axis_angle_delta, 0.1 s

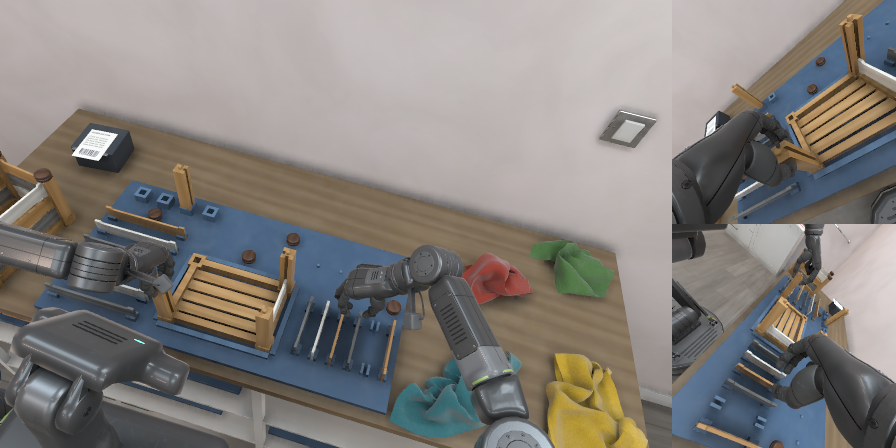R 445 -266 180, 1 1 -100, 2 100 1, 22, tips 15 28 125, 24 65 126, 6 65 125, -10 41 66, -21 39 60. L 392 140 161, -1 0 -100, -100 1 1, 23, tips 15 -25 124, 24 -64 125, 6 -64 125, -10 -42 56, -22 -41 51. Base. Camera -29 -242 1003, 64 7 -77, 24 -96 11

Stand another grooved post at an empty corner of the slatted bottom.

right position: -0.2 -1.3 -5.6; rotation: -0.85 0.42 0.33 0.5; gripper: 2.2; thumb: 0.0 0.0 0.0; middle: 0.0 0.0 0.0; ring: 0.0 0.0 -0.1; little: 0.0 0.0 0.0
left position: 0.0 0.0 -0.1; gripper: 0.9; thumb: 0.2 -1.2 -0.3; index: -0.1 0.6 -0.2; middle: 0.0 0.6 -0.2; ring: 0.0 0.1 0.0; little: 0.1 0.1 0.0
base: 0.0 0.0 0.0
